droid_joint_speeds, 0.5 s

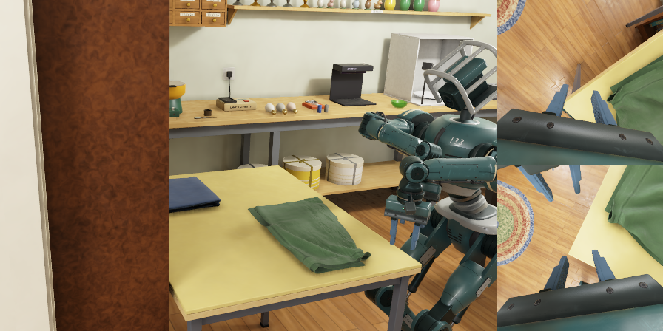R joints 104 -17 -93 70 -95 73 -124, 440 228 916, 34 24 -91, 56 -83 0, 44. L joints 113 43 -115 73 -72 87 -119, 550 311 909, -1 1 -100, 57 -82 -1, 44. Torso joints 265. Base. Camera 1555 1293 1554, -44 -84 -32, -89 45 5

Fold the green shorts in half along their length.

[0.00, 0.00, 0.00, 0.01, 0.00, 0.00, 0.00, 0.60, 0.00, 0.00, 0.00, 0.01, 0.00, 0.00, 0.00, 0.60, 0.000, 0.015, 0.151, -0.318]
